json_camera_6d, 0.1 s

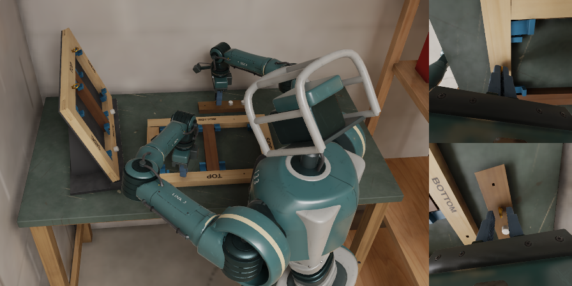R 14 -166 1824, -4 74 68, -11 -68 73, 24. L -99 93 1530, -4 74 67, 18 -66 73, 3. Base. Camera 1149, 4 -74 -67
{"right": {"position": [0.014, -0.166, 1.824], "rotation": [-0.993, 0.045, -0.108, -0.110, -0.676, 0.728], "gripper": 0.024}, "left": {"position": [-0.099, 0.093, 1.530], "rotation": [-0.982, -0.155, 0.106, 0.182, -0.655, 0.733], "gripper": 0.003}, "base": [0.000, 0.000, 0.000]}

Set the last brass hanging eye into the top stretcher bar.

{"right": {"position": [0.014, -0.160, 1.829], "rotation": [-0.992, 0.051, -0.114, -0.119, -0.676, 0.727], "gripper": 0.000}, "left": {"position": [-0.099, 0.095, 1.531], "rotation": [-0.808, -0.423, 0.410, 0.588, -0.526, 0.615], "gripper": 0.000}, "base": [0.000, 0.000, 0.000]}
